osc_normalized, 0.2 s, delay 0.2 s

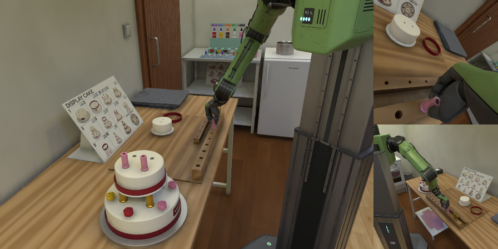R 67 -485 96, -17 1 -99, -4 -100 0, 11, tips 14 31 124, 24 57 126, 6 56 125, -10 40 61. Base. Camera 836 466 676, -49 -76 -44, -83 55 -3

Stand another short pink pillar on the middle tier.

[0.005, 0.007, 0.117, -0.007, 0.007, 0.090, 1.00, 0.002, 0.006, -0.003, 0.001, -0.006, -0.002, 0.000, 0.000, 0.000, 0.000, 0.006, -0.009, 0.000, 0.000, 0.000]
